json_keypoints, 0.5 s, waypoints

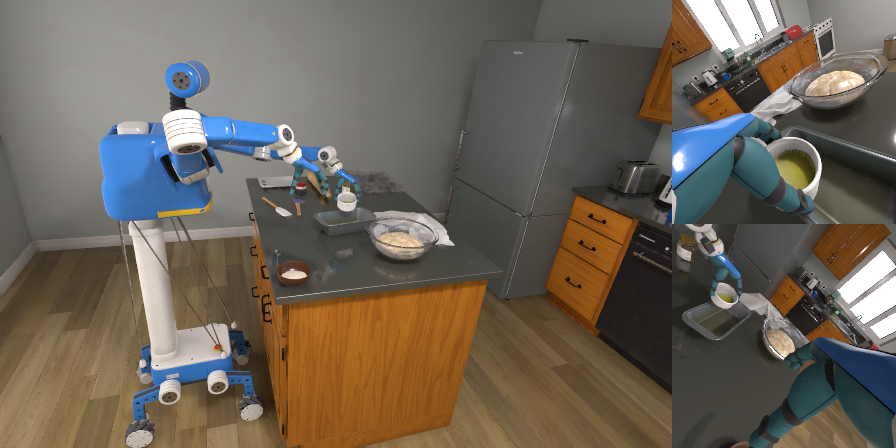R 463 -331 298, 0 0 -100, 100 0 0, 96, tips 15 -12 123, 21 106 124, 4 106 125. L 734 -36 135, -11 -26 -96, -93 37 0, 82, tips 15 1 125, 21 -96 126, 4 -95 126. Base. Camera 104 -1592 780, 32 85 -42, 94 -33 6
{"right": {"points": [462.9, -331.6, 418.1, 404.6, -331.4, 298.2, 520.6, -331.5, 297.9], "thumb": [15.0, -12.0, 123.1], "index": [21.2, 105.6, 124.3], "middle": [4.0, 106.3, 125.3]}, "left": {"points": [746.4, -4.7, 249.9, 686.5, -17.5, 134.8, 781.1, -55.5, 134.8], "thumb": [15.1, 1.2, 124.7], "index": [20.9, -96.2, 125.7], "middle": [3.9, -95.3, 125.5]}, "base": [0.0, 0.0, 0.000]}

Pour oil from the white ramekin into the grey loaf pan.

{"right": {"points": [462.2, -331.5, 418.3, 404.1, -331.4, 298.3, 520.1, -331.5, 298.2]}, "left": {"points": [746.1, -4.7, 250.8, 693.0, -20.1, 135.7, 774.1, -52.7, 135.8], "thumb": [16.4, -18.8, 125.6], "index": [20.6, -81.0, 127.4], "middle": [4.0, -88.5, 125.4]}}
